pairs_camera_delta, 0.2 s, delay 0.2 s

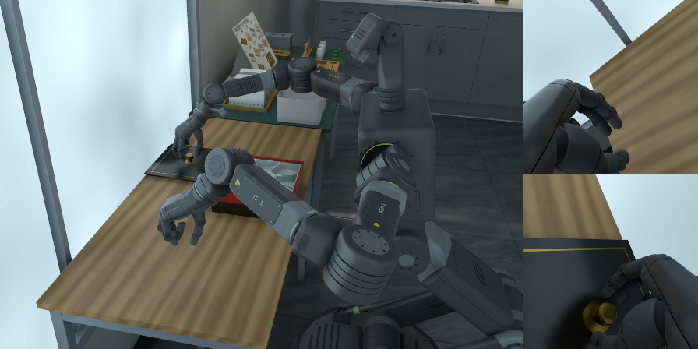R -242 -66 1670, -2 87 49, -84 25 -48, 40, tips 15 20 124, 24 74 126, 7 74 126, -10 40 66, -22 39 60. L -164 135 1046, -3 87 49, 98 12 -17, 23, tips 16 -28 125, 24 -66 125, 6 -66 125, -10 -41 66, -21 -39 59. Base. Camera 797, 2 -87 -49

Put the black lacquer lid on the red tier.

R: position x=-1 y=+8 z=+4 rotation rx=+0.0 ry=-0.1 rz=+0.1 grip=+1 thumb thumb_x=+0 thumb_y=+0 thumb_z=+0 index index_x=+0 index_y=+1 index_z=+0 middle middle_x=+0 middle_y=+0 middle_z=+0 ring ring_x=+0 ring_y=+0 ring_z=+0 little little_x=+0 little_y=+0 little_z=+0 | L: position x=+0 y=+0 z=+0 grip=-1 thumb thumb_x=+0 thumb_y=+0 thumb_z=+0 index index_x=+0 index_y=+0 index_z=+0 middle middle_x=+0 middle_y=+1 middle_z=+0 ring ring_x=+0 ring_y=+0 ring_z=+0 little little_x=-1 little_y=+0 little_z=-1 | base forward=+0 left=+0 turn_left=+0.0
